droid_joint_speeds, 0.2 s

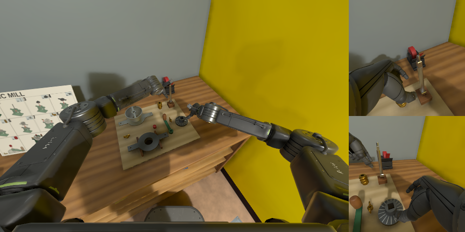R joints 59 40 -77 104 26 -58 106, 586 -80 99, 19 50 -85, 93 -36 0, 34, tips 13 7 105, 13 71 105, 5 37 62, -8 34 56, -18 33 50. L joints 75 17 -84 60 43 -51 91, 726 56 120, 19 -40 -90, -90 -43 0, 22, tips 13 -15 104, 13 -63 105, 5 -37 62, -8 -34 56, -18 -33 50. Torso joints 729. Base. Head 0 49. Camera 137 1 596, 66 0 -76, 0 -100 0

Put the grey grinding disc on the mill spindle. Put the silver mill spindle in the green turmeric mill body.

[-0.08, -0.15, -0.03, -0.18, -0.13, 0.07, 0.04, 0.58, 0.000, 0.000, 0.000, 0.000, 0.000, 0.000, 0.000, 0.000, 0.000, 0.000, 0.000, 0.000, 0.000, 0.000, 0.000, -0.09, -0.16, -0.02, -0.26, -0.06, 0.14, -0.01, 0.72, 0.000, 0.000, 0.000, 0.000, 0.000, 0.000, 0.000, 0.000, 0.000, 0.000, 0.000, 0.000, 0.000, 0.000, 0.000, -0.001, 0.000, 0.000, 0.00, 0.00, 0.00]
